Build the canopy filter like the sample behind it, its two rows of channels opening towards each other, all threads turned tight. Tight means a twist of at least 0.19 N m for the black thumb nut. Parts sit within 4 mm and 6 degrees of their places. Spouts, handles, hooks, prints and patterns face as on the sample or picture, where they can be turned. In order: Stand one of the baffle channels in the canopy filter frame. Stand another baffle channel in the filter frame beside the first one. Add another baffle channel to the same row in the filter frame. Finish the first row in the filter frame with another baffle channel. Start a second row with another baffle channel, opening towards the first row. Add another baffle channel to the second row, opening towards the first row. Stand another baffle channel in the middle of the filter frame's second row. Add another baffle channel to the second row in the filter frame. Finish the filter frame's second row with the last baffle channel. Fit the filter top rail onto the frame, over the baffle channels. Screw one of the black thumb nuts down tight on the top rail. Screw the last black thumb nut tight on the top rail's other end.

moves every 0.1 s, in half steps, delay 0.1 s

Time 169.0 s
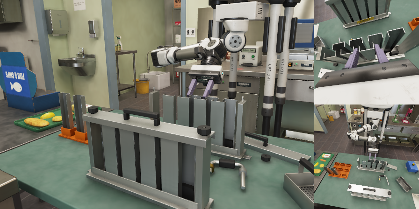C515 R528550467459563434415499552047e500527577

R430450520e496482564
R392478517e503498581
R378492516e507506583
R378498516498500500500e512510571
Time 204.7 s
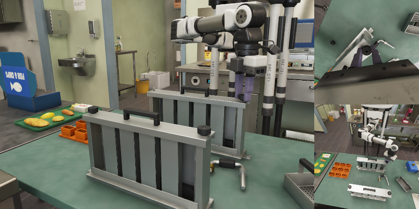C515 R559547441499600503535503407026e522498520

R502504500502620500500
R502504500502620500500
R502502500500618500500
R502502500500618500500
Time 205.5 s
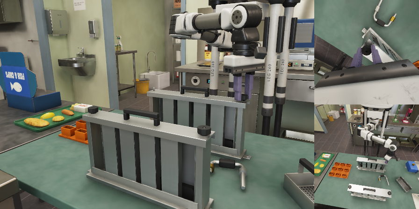C515 R559547441503600500404503471026e521494522

R502502498500618500500e500490504
R502502498500618500500
R502502498500618500500
R502502498500618500500
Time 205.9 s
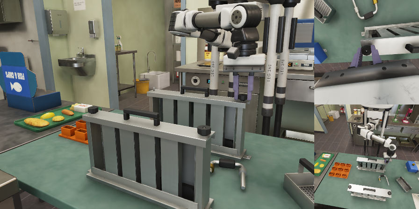C515 R559547441503600498413503549026e521491524

R502502498500618500500
R500502498500618500500
R500502498500618500500
R500502498500618500500
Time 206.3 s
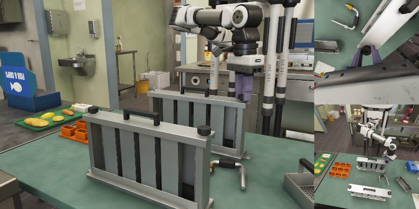C515 R559547441501600496476504597026e521486524

R500502498500618500500
R500502498500618500500
R500502500500610500510
R500502500500572500508
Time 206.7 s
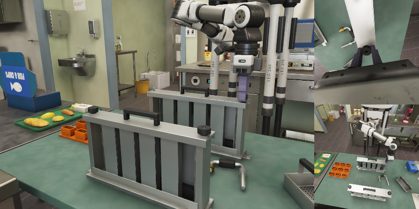C515 R559547441498600497554504584026e524481524

R500502500502530500500
hold
R500500500500492500500
R500498500500456500500
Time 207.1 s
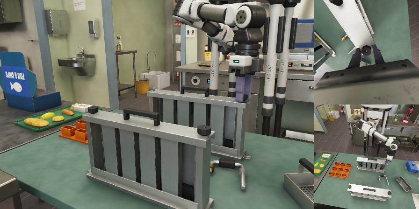C515 R559548441497600498571503570034e525479524

R500498500500416500500
R500500498500392498500
R500502498500388498500
R500500500500386500500
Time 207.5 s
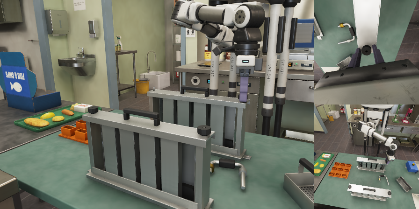C515 R559548441499600497522503597034e524482524

R500500500498386500500
R502500500498386500500
R500500500500388500500
R502500500500386500500
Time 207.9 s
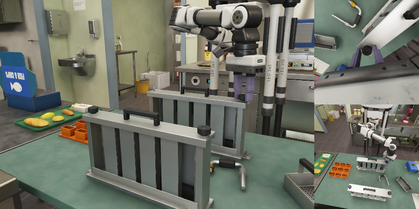C515 R559548441501600497447504584034e521487524

R502500500500386500500
R500500502500386500500
R500500502500388500500
R500500500500388500500
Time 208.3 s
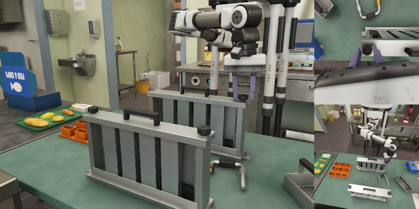C515 R559548441503600499402503522034e521491523

R502500500500386500500
R500502500500386500500
R498500500500386500500
R498500502500388500500
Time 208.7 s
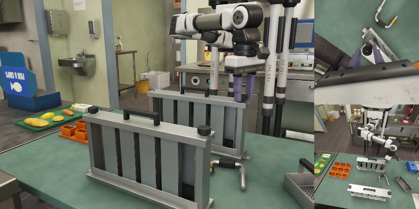C515 R559548441503600501415503447034e521494522

R500500502500386500500
R500500500500386500500
R500500500502386500500e503516494
R500500500502388500500
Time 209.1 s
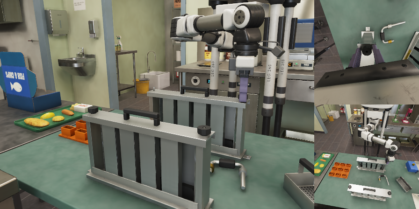C515 R559548441501600503478503402034e521496521

R500502500500388500500
R498500500500386498500
R498500500500386498500
R498500500500386500500
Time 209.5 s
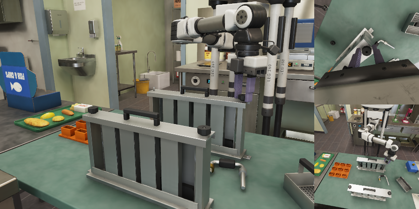C515 R559548441499600503553503416034e522499520

R500500500500386500500
R500500500500388500500
R500500498500394500500
R500500498500430500500
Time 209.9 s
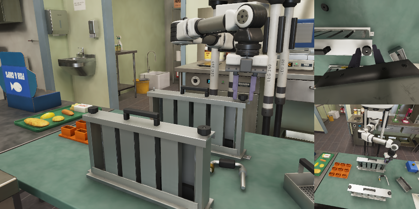C515 R559548441497600501597503477034e521500520

hold
hold
R500500500500500500466
hold
hold
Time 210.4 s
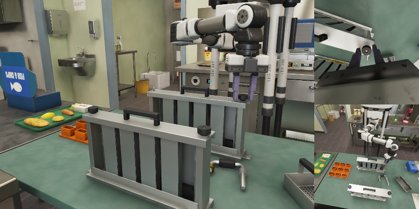C515 R559548441497600500600503499034e521500521

hold
hold
hold
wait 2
R500500500500544500500
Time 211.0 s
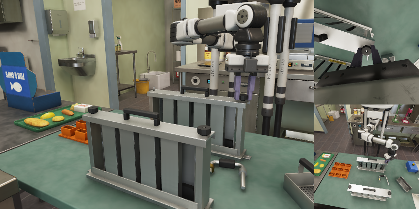C515 R559548441497600500600503499026e521500521

R500500502500588500500
R500500502500612500500
R502500502500612500500
R502500502500614500500e502500496
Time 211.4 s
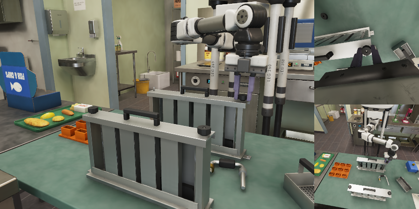C515 R559548441498600502583503445026e521499520

R502500502500614500500
R502500502500614500500
R502500502502612500500
R502500502502612500500
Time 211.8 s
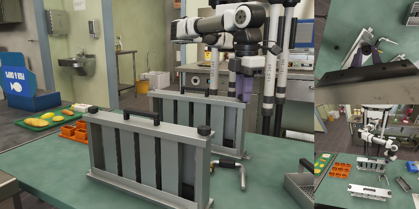C515 R559548441500600503520503402026e521498520

R504500500502614500500
R504500500502614500500
R504500500502614500500
R504500500502612500500
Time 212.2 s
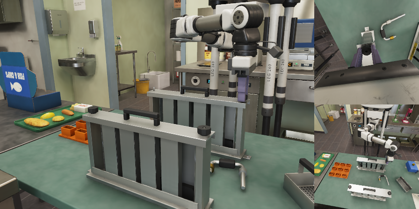C515 R559548441502600502445503417026e521497521

R504500500502614500500
R504500498502614500500
R502500498502614500500
R502500498500612500500
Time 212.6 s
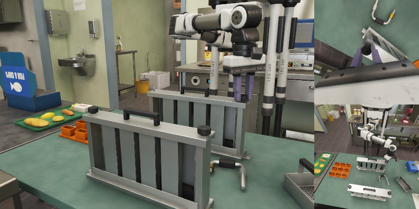C515 R559548441503600500402503481026e521494523

R502500498500612500500
R502500498500614500500
R502500498500614500500
R502500498500614500500
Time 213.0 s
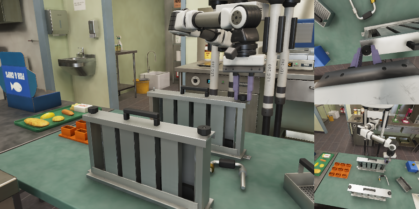C515 R559548441503600498417503555026e521490524

R500500498500614500500
R500500498500614500500e506484499
R500500498500614500500
R500500498500612500500
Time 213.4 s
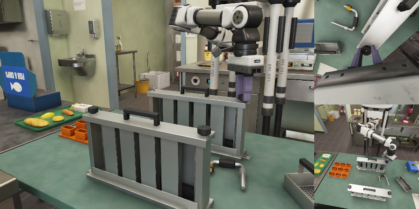C515 R559548441501600496481504598026e521486524

R500500498500612500500
R500500498502614500500
R500500500502608500510
R500500500500570500508
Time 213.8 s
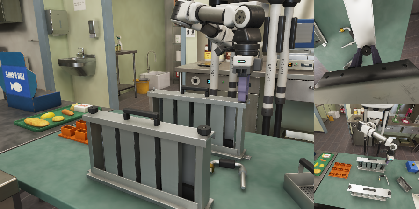C515 R559548441498600497555503583026e523482524

R500500500500530500500
hold
hold
hold
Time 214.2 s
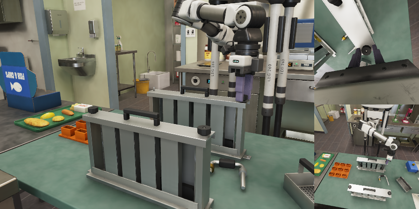C515 R559548441498600498572503569034e525479524

R498500500500492500500
R500500500500456500500
R500500500500416500500
R500500500500392500500
R500500500500386500500
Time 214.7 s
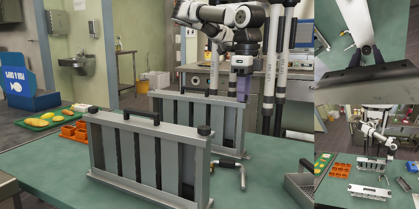C515 R559548441498600497550503586034e524481524

R502500500500386500500
R502500500500386500500
R500500498500388500500
R500500500500388500500
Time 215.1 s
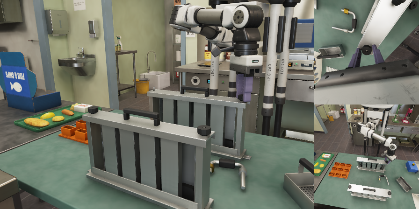C515 R559548441501600497474503597034e522486524

R502500500500386500500
R500500500500386500500
R500500500500386500500
R500502502500386500500
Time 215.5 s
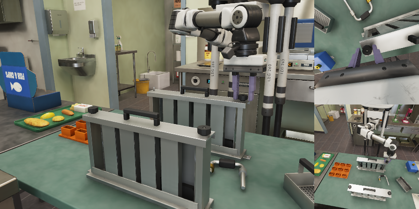C515 R559548441503600498414503550034e521490523

R502500502500386498500
R500500500500388498500
R500500500500388500500
R500500500500386500500
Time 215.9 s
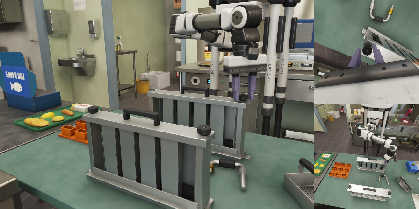C515 R559548441504600501403504474034e521494522

R500500502500386500500
R498500500500386500500e500520496
R498500500500386500500
R500500500500386498500
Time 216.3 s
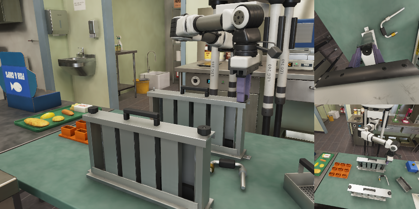C515 R559548441501600503450503414034e521496521

R500500500500388500500
R500500500500388500500
R500500500500386500500
R498500500500386500500
